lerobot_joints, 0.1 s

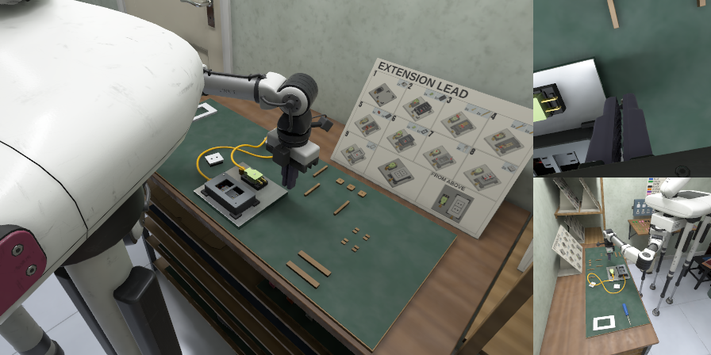R joints -35 94 82 125 -97 -95 112, 587 -180 93, 1 1 -100, -39 -92 -2, 4. Torso joints 552. Base. Camera -12 -348 636, 71 27 -65, 37 -93 2
{"j1.pos": -34.7, "j2.pos": 93.9, "j3.pos": 81.5, "j4.pos": 125.1, "j5.pos": -97.2, "j6.pos": -95.5, "j7.pos": 112.2, "grip.pos": 4, "t1.pos": 552.2, "forward.pos": 0.0, "left.pos": 0.0, "turn_left.pos": 0.0}

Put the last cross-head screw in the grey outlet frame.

{"j1.pos": -44.5, "j2.pos": 92.4, "j3.pos": 79.9, "j4.pos": 135.1, "j5.pos": -98.5, "j6.pos": -96.4, "j7.pos": 111.8, "grip.pos": 0, "t1.pos": 554.3, "forward.pos": -0.1, "left.pos": 0.0, "turn_left.pos": 0.0}
